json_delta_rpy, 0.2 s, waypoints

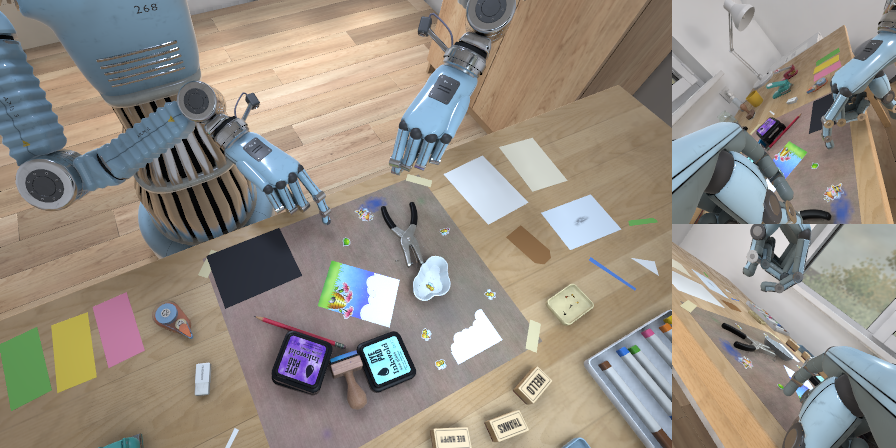R 486 171 15, 22 10 -97, 88 42 24, 73, tips 16 23 126, 16 155 127, 7 69 81, -9 63 72, -21 61 63. L 542 352 119, -2 3 -100, -50 87 4, 0, tips 16 -72 126, 17 -106 127, 7 -69 81, -9 -63 72, -21 -61 62. Camera 880 26 641, -44 26 -86, 44 90 4

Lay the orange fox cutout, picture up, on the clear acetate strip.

{"right": {"position": {"x": 4.9, "y": 28.5, "z": 0.5}, "rotation": {"roll": -0.1, "pitch": 0.0, "yaw": 1.8}, "thumb": {"thumb_x": 0.0, "thumb_y": -1.0, "thumb_z": -0.1}, "index": {"index_x": 0.0, "index_y": -0.2, "index_z": -0.1}, "middle": {"middle_x": 0.0, "middle_y": 0.0, "middle_z": -0.1}, "ring": {"ring_x": -0.5, "ring_y": 0.0, "ring_z": 0.7}, "little": {"little_x": 0.6, "little_y": 0.0, "little_z": -0.3}}, "left": {"position": {"x": 0.1, "y": 0.1, "z": -0.1}, "thumb": {"thumb_x": 0.0, "thumb_y": 0.1, "thumb_z": -0.3}, "index": {"index_x": -0.1, "index_y": -0.3, "index_z": 0.0}, "middle": {"middle_x": -0.3, "middle_y": -0.1, "middle_z": -0.1}, "ring": {"ring_x": -0.2, "ring_y": -0.3, "ring_z": -0.4}, "little": {"little_x": 0.4, "little_y": -0.3, "little_z": -0.7}}}
